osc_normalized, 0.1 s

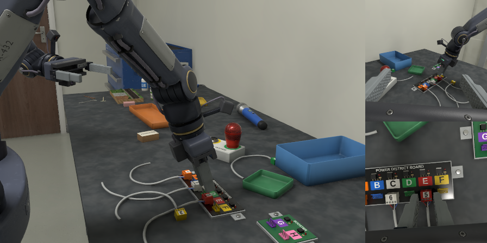R 522 -218 56, 30 -2 -95, -8 -100 0, 23. L 371 133 246, 61 -79 -7, -79 -61 -2, 110. Base. Camera 191 -841 399, 39 88 -28, 91 -41 -1

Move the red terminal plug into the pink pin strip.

[0.000, -0.003, -0.040, 0.000, 0.000, 0.000, 0.59, 0.000, 0.000, 0.000, 0.000, 0.000, 0.000, -1.00, 0.000, 0.000, 0.000]
